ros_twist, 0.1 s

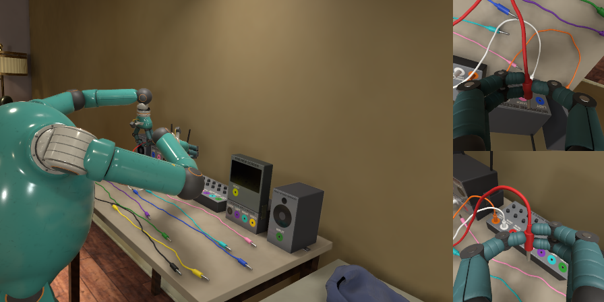R 581 51 211, 80 39 -45, 54 -80 27, 6, tips 0 -11 128, 12 11 129, -12 12 130. L 517 334 197, 8 11 -99, -32 94 8, 6, tips 0 11 129, 12 -12 130, -12 -12 131. Base. Camera -238 -1085 554, 66 72 -22, 75 -65 9

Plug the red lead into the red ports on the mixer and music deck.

right_twist: {linear: {x: 0.088, y: 0.111, z: -0.049}, angular: {x: 0.48, y: -0.34, z: -0.38}}
right_gripper: {position: 0.000}
right_thumb: {thumb_x: 0.000, thumb_y: 0.000, thumb_z: 0.000}
right_index: {index_x: 0.000, index_y: 0.000, index_z: 0.000}
right_middle: {middle_x: 0.000, middle_y: 0.000, middle_z: 0.000}
left_twist: {linear: {x: 0.043, y: 0.009, z: -0.153}, angular: {x: 0.00, y: 0.06, z: -0.60}}
left_gripper: {position: 0.000}
left_thumb: {thumb_x: 0.000, thumb_y: 0.000, thumb_z: 0.000}
left_index: {index_x: 0.000, index_y: 0.000, index_z: 0.000}
left_middle: {middle_x: 0.000, middle_y: 0.000, middle_z: 0.000}
cmd_vel: {linear: {x: 0.000, y: 0.000}, angular: {z: 0.00}}
